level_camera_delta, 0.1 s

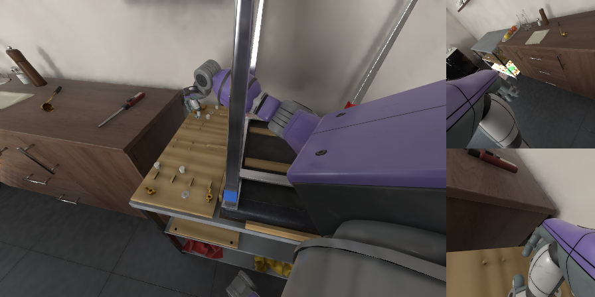R -129 362 568, -3 100 -2, -62 -1 79, 19, tips 17 23 106, 17 71 107, 6 44 74, -10 40 66. L -498 -55 -194, 0 100 0, 77 0 -64, 96, tips 15 12 123, 21 -106 124, 4 -106 125, -13 -107 122. Base. Head -50 45. Camera 411, 0 71 71, 100 0 0

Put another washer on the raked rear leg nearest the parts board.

R504501503500502499501t500500500m500500499r500500499 L500501500500500500500 B500500500
